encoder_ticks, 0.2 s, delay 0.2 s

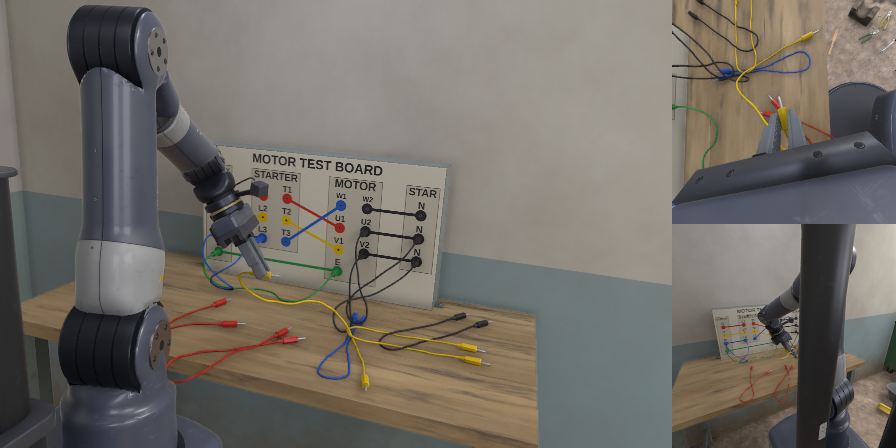R joints -13 11 105 -33 68 104, 407 -32 161, 12 -49 -86, -97 -23 0, 12. Torso joints 392. Base. Camera -459 -458 503, 92 30 -25, 32 -94 5
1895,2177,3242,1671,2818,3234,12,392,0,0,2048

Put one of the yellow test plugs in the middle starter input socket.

1870,2210,3152,1669,2774,3053,0,392,0,0,2048
